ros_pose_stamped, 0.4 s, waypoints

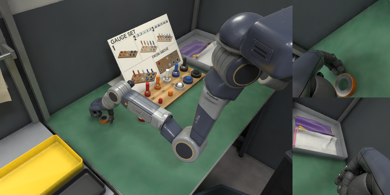R 450 -298 1092, 9 0 -100, 100 -4 9, 0, tips 21 44 80, 17 48 124, 6 43 74, -10 40 66, -22 39 60. L 442 513 859, 1 1 -100, -82 -58 -2, 57, tips 15 -10 124, 24 -82 125, 6 -83 125, -10 -40 66, -22 -40 59. Base. Camera -311 602 1602, 71 -27 -65, -36 -93 0
right_pose: {position: {x: 0.4499, y: -0.2980, z: 1.0918}, orientation: {x: 0.721, y: 0.692, z: 0.033, w: 0.031}}
right_gripper: {position: 0.0000}
right_thumb: {thumb_x: 0.0209, thumb_y: 0.0444, thumb_z: 0.0800}
right_index: {index_x: 0.0172, index_y: 0.0475, index_z: 0.1244}
right_middle: {middle_x: 0.0058, middle_y: 0.0435, middle_z: 0.0741}
right_ring: {ring_x: -0.0100, ring_y: 0.0398, ring_z: 0.0662}
right_little: {little_x: -0.0220, little_y: 0.0388, little_z: 0.0598}
left_pose: {position: {x: 0.4418, y: 0.5131, z: 0.8590}, orientation: {x: -0.888, y: 0.459, z: -0.002, w: 0.008}}
left_gripper: {position: 0.0574}
left_thumb: {thumb_x: 0.0152, thumb_y: -0.0102, thumb_z: 0.1244}
left_index: {index_x: 0.0242, index_y: -0.0823, index_z: 0.1254}
left_middle: {middle_x: 0.0063, middle_y: -0.0829, middle_z: 0.1254}
left_ring: {ring_x: -0.0098, ring_y: -0.0405, ring_z: 0.0657}
left_little: {little_x: -0.0216, little_y: -0.0395, little_z: 0.0589}
base: {forward: 0.0000, left: 0.0000, turn_left: 0.000}

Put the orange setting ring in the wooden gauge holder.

right_pose: {position: {x: 0.4499, y: -0.2981, z: 1.0917}, orientation: {x: 0.721, y: 0.692, z: 0.033, w: 0.031}}
right_thumb: {thumb_x: 0.0209, thumb_y: 0.0444, thumb_z: 0.0807}
right_index: {index_x: 0.0171, index_y: 0.0475, index_z: 0.1245}
right_middle: {middle_x: 0.0058, middle_y: 0.0435, middle_z: 0.0740}
right_ring: {ring_x: -0.0101, ring_y: 0.0400, ring_z: 0.0664}
right_little: {little_x: -0.0227, little_y: 0.0386, little_z: 0.0604}
left_pose: {position: {x: 0.4426, y: 0.5127, z: 0.8572}, orientation: {x: -0.888, y: 0.459, z: -0.002, w: 0.008}}
left_gripper: {position: 0.0437}
left_thumb: {thumb_x: 0.0152, thumb_y: -0.0170, thumb_z: 0.1244}
left_index: {index_x: 0.0241, index_y: -0.0744, index_z: 0.1254}
left_middle: {middle_x: 0.0062, middle_y: -0.0749, middle_z: 0.1254}
left_ring: {ring_x: -0.0098, ring_y: -0.0405, ring_z: 0.0648}
left_little: {little_x: -0.0215, little_y: -0.0395, little_z: 0.0590}
base: {forward: 0.0000, left: -0.0002, turn_left: 0.000}
